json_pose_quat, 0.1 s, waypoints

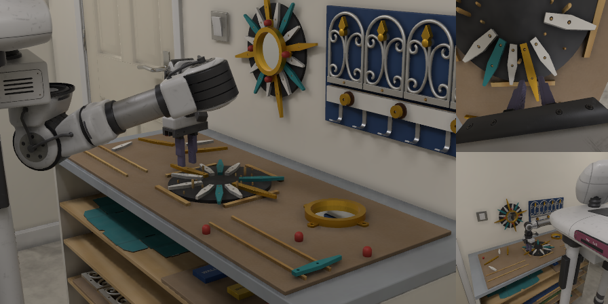R 607 166 48, 0 1 -100, -94 -35 0, 26. Base. Camera 9 -1401 569, 40 87 -29, 91 -42 -3
{"arm": {"position": [0.607, 0.166, 0.048], "rotation": [0.002, -0.820, 0.572, 0.002], "gripper": 0.026}, "base": [0.000, 0.000, 0.000]}

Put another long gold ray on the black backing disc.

{"arm": {"position": [0.610, 0.200, 0.072], "rotation": [0.002, -0.819, 0.574, -0.001], "gripper": 0.030}}
